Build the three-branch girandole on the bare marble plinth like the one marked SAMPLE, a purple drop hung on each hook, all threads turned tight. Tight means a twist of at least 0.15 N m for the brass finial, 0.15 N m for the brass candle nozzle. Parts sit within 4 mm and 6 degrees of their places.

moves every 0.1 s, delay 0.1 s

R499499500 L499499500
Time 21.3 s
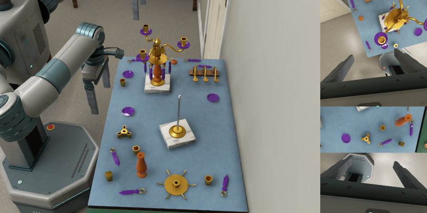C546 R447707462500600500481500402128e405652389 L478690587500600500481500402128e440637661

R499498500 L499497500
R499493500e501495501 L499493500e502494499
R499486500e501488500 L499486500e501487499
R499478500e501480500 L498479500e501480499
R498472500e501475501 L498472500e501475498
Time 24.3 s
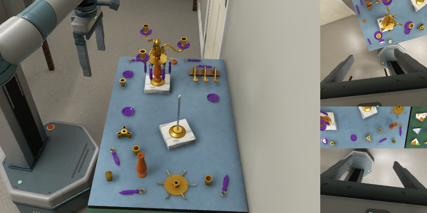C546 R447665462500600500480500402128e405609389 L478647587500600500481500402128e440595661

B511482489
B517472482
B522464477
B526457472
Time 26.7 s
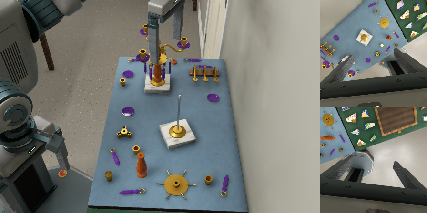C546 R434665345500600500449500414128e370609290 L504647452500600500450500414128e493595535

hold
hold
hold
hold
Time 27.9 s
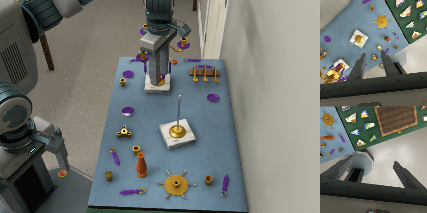C546 R434665344500600500449500414128e370609290 L498672444500600501449501414045e499602528

L479572472
L479572471
L479572471e518534457
L479572471e516536455
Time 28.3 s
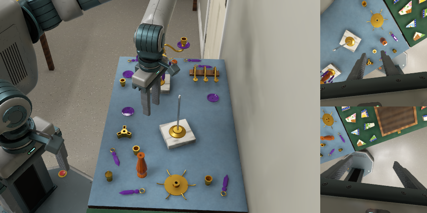C546 R434665344500600500449500414128e370609290 L492696435500600501449501414045e505611516

L479571473499501499500e513539454
L480570476e510542457
L485562483e507539468
L491550490
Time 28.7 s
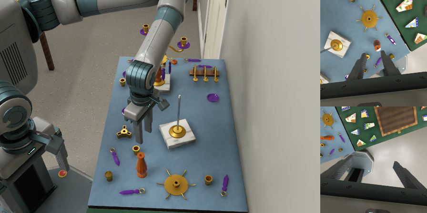C546 R434665344500600500449500414128e370609290 L485720426500600501448501414045e509623501

L495532496
hold
hold
hold
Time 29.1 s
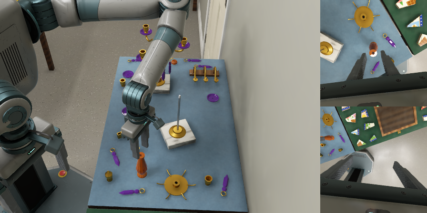C546 R434665344500600500449500414128e370609290 L483734423500600501448501414045e510632495

hold
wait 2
L499498502
hold
hold
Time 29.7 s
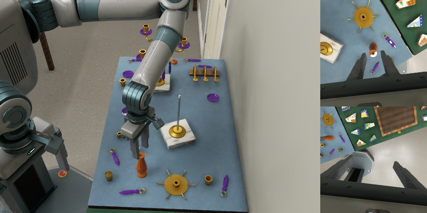C546 R434665344500600500449500414128e370609290 L483734423500600500448501414045e510632495

hold
hold
L500511501
L500523502
L499533502
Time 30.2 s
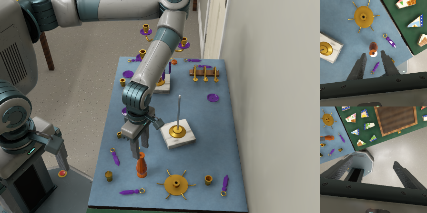C546 R434665344500600500449500414128e370609290 L483735423501600500448501414045e510632495

L499535502
L499531501499500500500e500519496
L499524501
L499514501
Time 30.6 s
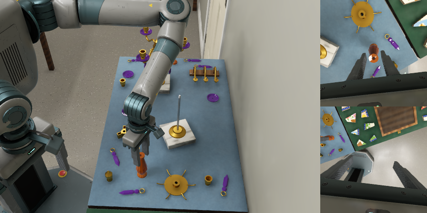C546 R434665344500600500449500414128e370609290 L483746423500600500448500414045e510640494

hold
hold
hold
L499500501500500500476
hold
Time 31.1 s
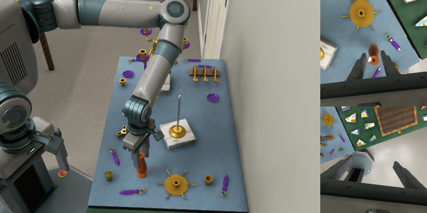C546 R434665344500600500449500414128e370609290 L483749423500600500448500414045e510642494

hold
hold
L500497501
L500489501500500500492
L501477503
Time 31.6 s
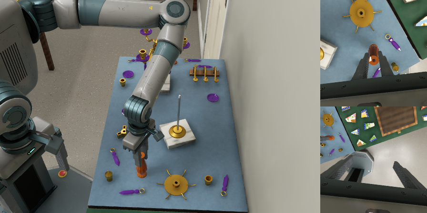C546 R434665344500600500449500414128e370609290 L483749424500600500448500414028e510642494

L507462511
L513450521
L521444531e495463545
L526441538e491461552
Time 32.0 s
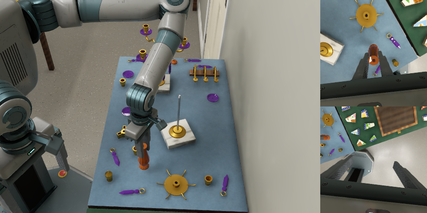C546 R434665344500600500449500414128e370609290 L486737427500600500448500414028e510636499

L529440541e487463557
L530439542500501500500e484468558
L530439542e481472555
L529438541e479474552
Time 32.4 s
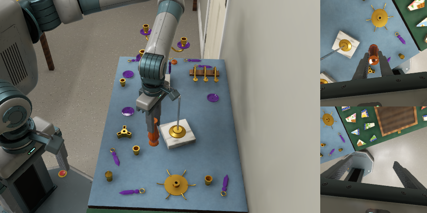C546 R434665344500600500449500414128e370609290 L495717440500600499448499415028e507623518

L529438541e478479548
L529438541501501500500e477481546
L531442544e477486543
L532449545e478491539
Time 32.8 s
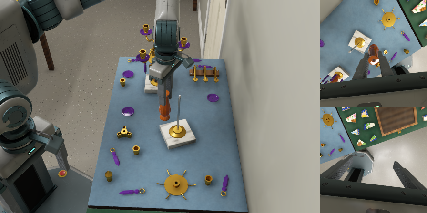C546 R434665344500600500449500414128e370609290 L505698454500600499447499415028e499616536

L532460543e481497533
L528473538e485501526
L521490528
L513502518
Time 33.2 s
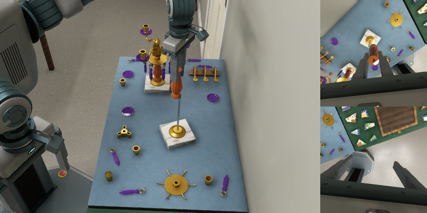C546 R434665345500600500449500414128e370609290 L516685467499600500447499415028e492614548

L506506509
hold
hold
hold
